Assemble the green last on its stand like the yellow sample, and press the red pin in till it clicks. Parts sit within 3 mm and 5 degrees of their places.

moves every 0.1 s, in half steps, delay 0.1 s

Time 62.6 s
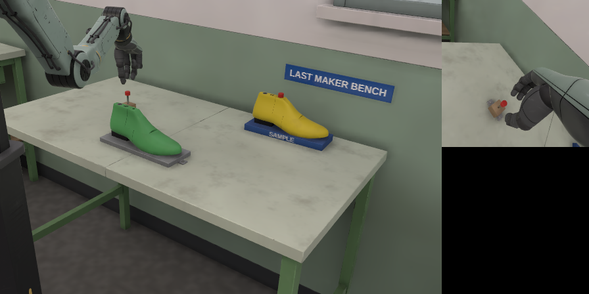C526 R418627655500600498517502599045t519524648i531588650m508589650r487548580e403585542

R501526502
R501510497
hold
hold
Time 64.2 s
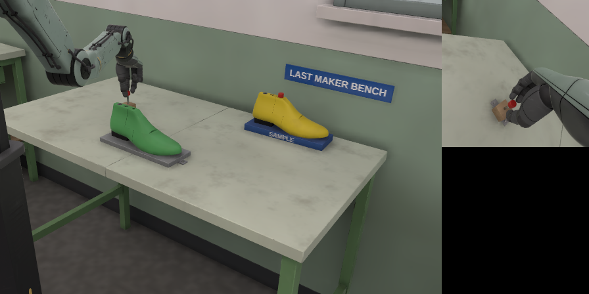C526 R418639656500600500516500599024t520533649i531574650m508578650r487548580e403586541

Rt500504500i500494500m500496500
Rt500504500i500494500m500496500
Rt500504500i500494500m500496500
Rt500501500i500499499m500496500
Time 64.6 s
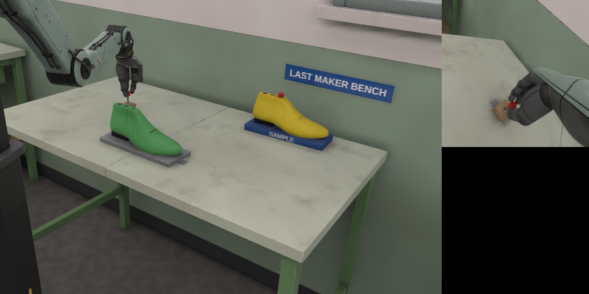C526 R418639656500600500516500599015t520537649i531568651m508573650r487548580e403586541

Rt500499500m500495500
Ri499500499m500495500
Rm500495500
Rt500506499i499498500m500499499
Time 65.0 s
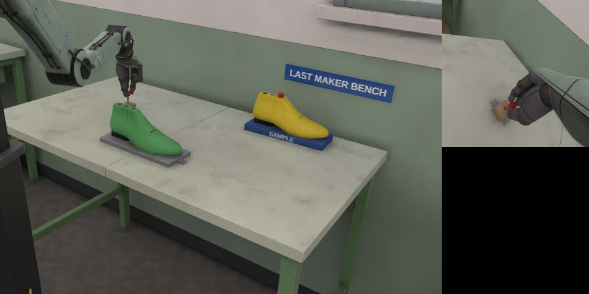C526 R418639656500600500516500599014t520536649i531569650m508569650r487548580e403586541

Rt501514496i499494498m500496497r500501497
Rt502522493i498490496m499492495r500500496
Rt502519494i498491496
Rt501514496i499493497m499493497r500500497
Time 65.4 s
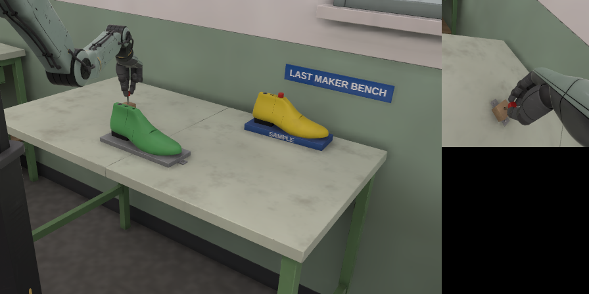C526 R418639656500600500516500599010t520539648i531568650m508568649r487549576e403586541

Rr500500497
Rr500500497
Rr500501497
Ri498492497r500501497
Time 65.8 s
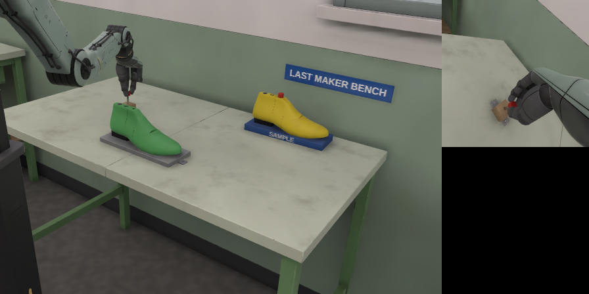C526 R418639656500600500516500599010t519539648i531568649m508568649r487548573e403586541

hold
R500494500r500501497
R500468500
R500438500
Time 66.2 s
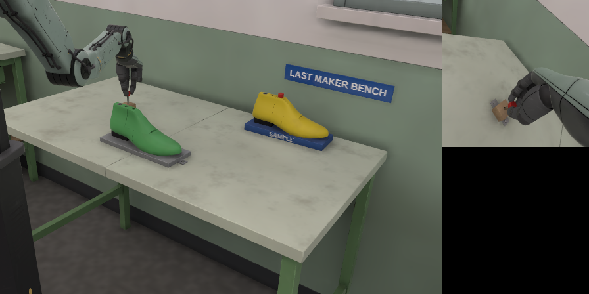C526 R418638656500600500516500599010t519539648i531568649m508568649r487550569e403586541

R501416497500502500500t502515496r500502498
R503410488498506501500t502517495i498490497m500493497
R512422459498510501500t502519494i497489496m500492496
R520440433498514501500t502520494i497488496m500491496
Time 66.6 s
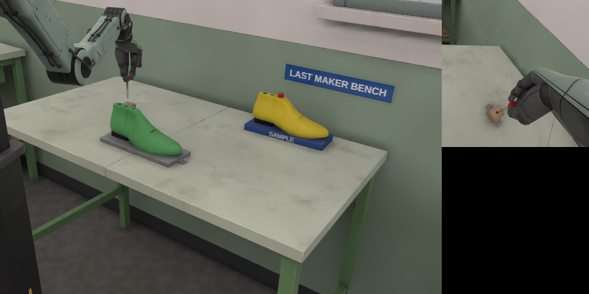C526 R419620654500600501519499598009t519540648i531568650m508568649r487552567e403586540

R524452414498518501500t502520493i497488495
R525454402498518501500
R527458397498516501500
R527462397497516499500
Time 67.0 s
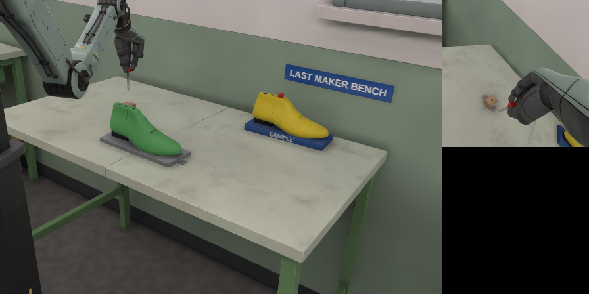C526 R424609634500600502531499595009t519540648i531568650m508568649r487552567e403594528

R524464396496516500500
R526464395496516502500
R528468394496518502500
R527472392496518500500
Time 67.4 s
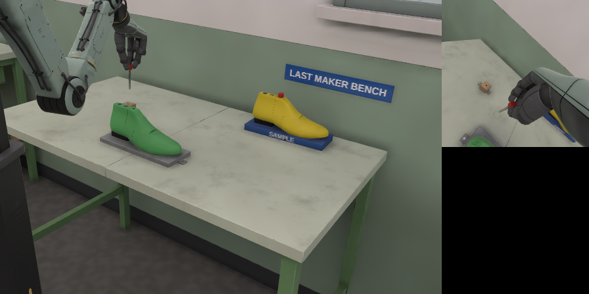C526 R430601611500600502543498590009t519540648i531568650m508568649r487552567e403600517

R526486395496518500500
R525508402497518499500
R518528430498514501500
R508538465
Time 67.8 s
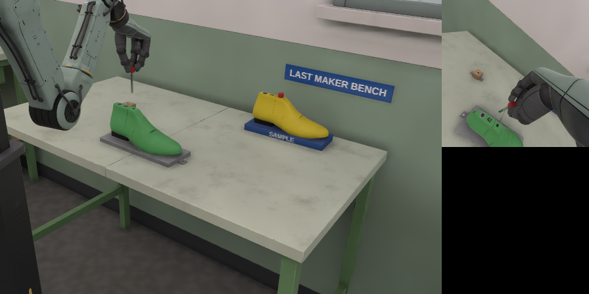C526 R436600590500600502555498584009t519540648i531568650m508568649r487552567e402605504

R503530488t502518494m499492496
R501514497497502499500t501512496i498491496m500494497
R500504500497502499500
Ri498491497
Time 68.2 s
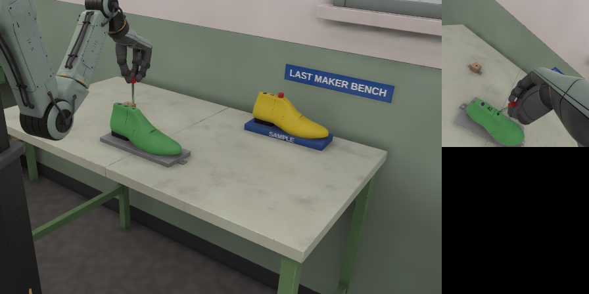C526 R437605587500600501557500582010t519540648i531568649m508568649r487552567e401606500

Rm500495498
R500502500497500499500
R500508500
R498510501495500498500
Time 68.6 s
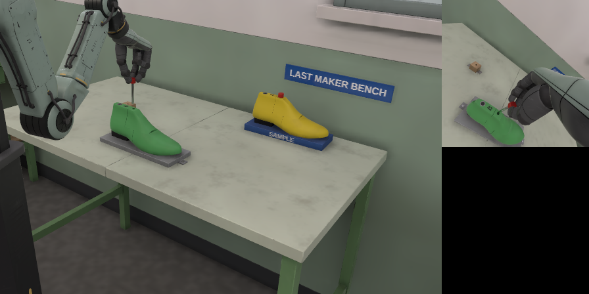C526 R437605587500600499557501582010t519539648i531568650m508568649r487552567e400606501

R498510501494500496500
R498510501
R500510500
R500510500
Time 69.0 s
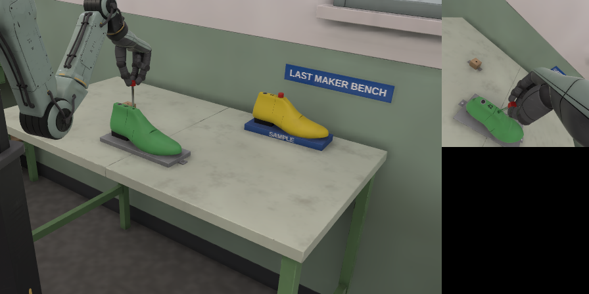C526 R436607587502600496557502582010t519539648i531568650m508568649r487552567e400606500

R500510500
R500510500
R500510500
R500510500
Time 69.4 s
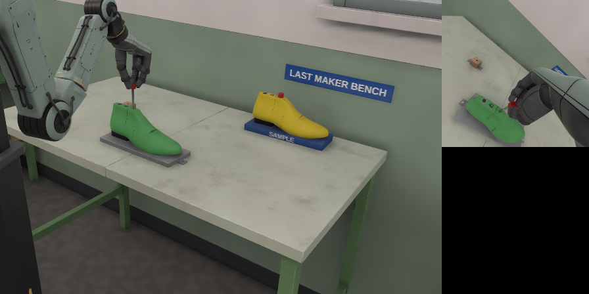C526 R436610587502600496557502582010t519539648i531568650m508568649r487552567e399606499

R500510500
hold
hold
hold
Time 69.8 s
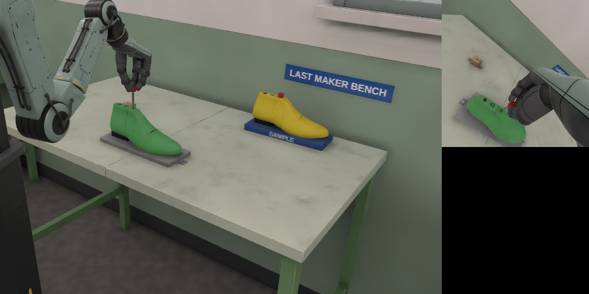C526 R437611587502600496557502582010t519539648i531568650m508568649r487552567e399607498

R500504500
R500508500
R500510500
R500510500
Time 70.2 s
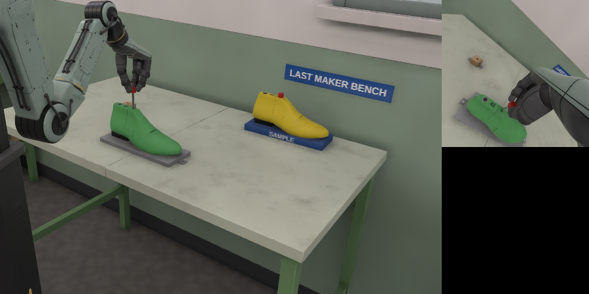C526 R437613587502600496557502582010t519539648i531568650m508568649r487552567e399607497

R500510500
R500510500
R500510500
R500510500
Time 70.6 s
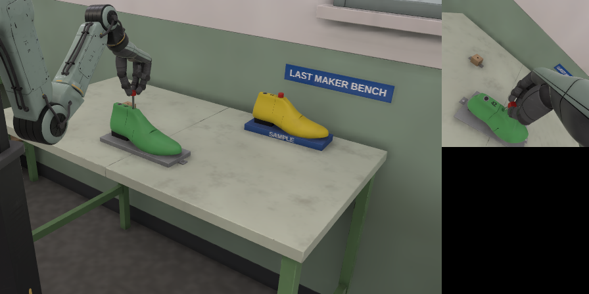C526 R437615587502600496557502582010t519539648i531568650m508568649r487552567e398607496

R500510500t502513497
R499512498498500501500t503514496i498490496
R499514498t503516495i498489495m499494497
R500516500t503519494i498488495m499493497
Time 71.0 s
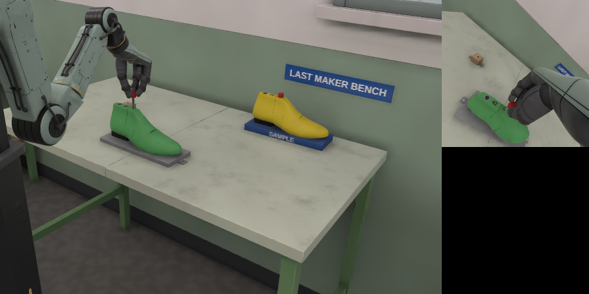C526 R436617587502600496557502582010t519539648i531568649m508568649r487552567e398607495

R500514500t503520493i498487495m499492496
R499514498m500493497
R499518498
R500520500t503519494
